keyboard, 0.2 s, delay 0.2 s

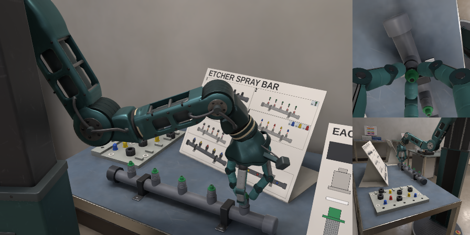R 128 467 683, -5 100 0, -99 -5 -12, 19, tips 0 -18 152, 16 9 152, -15 8 152. Base. Camera 556, -2 37 93, 100 6 0

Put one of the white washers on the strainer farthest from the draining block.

> a1 r8 z5 middle 1 -1 0
